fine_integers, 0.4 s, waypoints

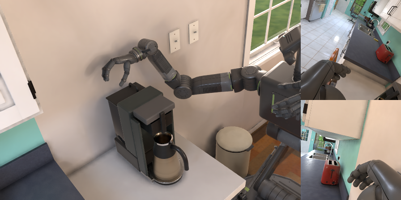R 620 -499 465, 68 27 -68, 73 -36 58, 49, tips 15 15 125, 21 79 125, 4 79 125, -12 79 122, -28 81 109. L 323 61 500, 35 -83 -43, -90 -42 8, 96, tips 15 12 123, 21 -106 124, 4 -106 125, -13 -107 122, -28 -104 102. Camera 1113 455 1115, -46 -66 -59, -77 63 -10
61992,-49890,46453,21508,16270,11302,4909,1461,1475,12470,2130,7864,12512,365,7903,12536,-1249,7946,12188,-2771,8096,10938,32301,6052,49953,19141,-11521,11336,9600,1502,1195,12310,2111,-10563,12425,399,-10617,12531,-1256,-10692,12153,-2816,-10435,10223

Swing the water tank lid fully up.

56721,-49906,44697,20990,17968,4234,4923,1472,1463,12471,2127,7872,12509,369,7910,12532,-1245,7965,12190,-2764,8116,10935,32312,6070,49951,19143,-11514,11331,9600,1501,1194,12310,2111,-10563,12425,399,-10616,12531,-1257,-10692,12153,-2816,-10435,10223
